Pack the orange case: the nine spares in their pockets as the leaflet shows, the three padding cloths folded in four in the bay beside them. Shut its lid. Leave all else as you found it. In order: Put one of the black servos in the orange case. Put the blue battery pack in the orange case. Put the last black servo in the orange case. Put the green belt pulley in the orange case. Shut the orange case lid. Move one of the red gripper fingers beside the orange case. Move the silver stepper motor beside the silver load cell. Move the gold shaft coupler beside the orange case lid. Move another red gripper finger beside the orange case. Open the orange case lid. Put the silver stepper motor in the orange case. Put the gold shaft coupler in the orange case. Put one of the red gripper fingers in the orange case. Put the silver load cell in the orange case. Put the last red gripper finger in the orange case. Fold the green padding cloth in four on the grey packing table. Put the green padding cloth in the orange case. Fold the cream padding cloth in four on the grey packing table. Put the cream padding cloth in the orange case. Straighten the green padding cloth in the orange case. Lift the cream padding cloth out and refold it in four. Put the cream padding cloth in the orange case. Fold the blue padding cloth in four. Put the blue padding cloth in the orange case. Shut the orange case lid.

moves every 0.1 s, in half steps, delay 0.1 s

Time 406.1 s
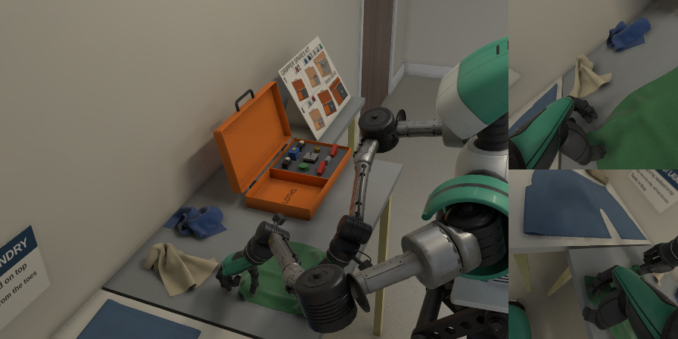C531 R526755508514599503405514474025t515526625i523566626m507567625r490540566l478539560e570677591 L473752529502600499593498464047t515484624i524422625m506422625r490460566l478461559e519681441

L490476501
Ri501502500 L490476501
L490476501
L494482502
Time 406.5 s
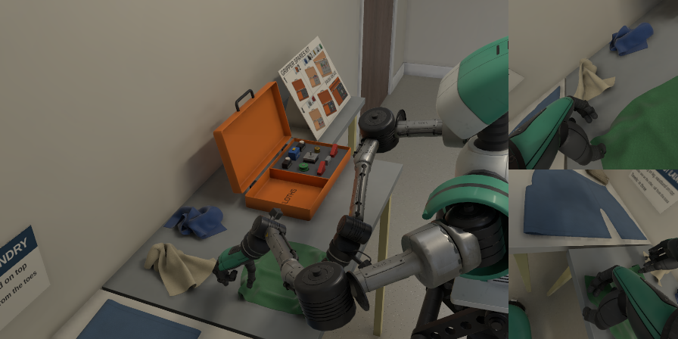C531 R526755508514599504405515474026t515526625i524567625m507567625r490540566l478539560e570677591 L471748529502600500593498464047t515484624i524422625m506422625r490460566l478461559e518680441

L496486499
Ri500502501
hold
hold
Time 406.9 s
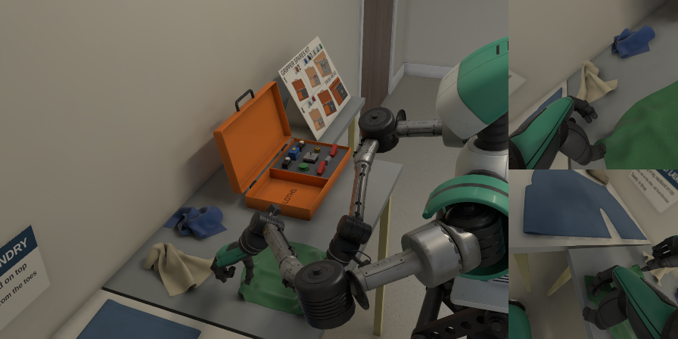C531 R526755508514599504405515474026t515526625i524567625m507567625r490540566l478539560e570677591 L470746529502600499593498464047t515484624i524422625m506422625r490460566l478461559e518679441

R501498502 L502500499500502500500t500499500i500501500m500501500
R501492502 L504498499500504500500t500497500
R500480500i500502500 L506496498501506502500t501492499i500504499m500503499r500500499l501500499
R502472499i500500499 L509494495501508502500t500498500i500501500m500501500r500501500l501500500
R505470509i500499500 L516496492501510502500t500494499i500503500m500503500r500500499l500500499
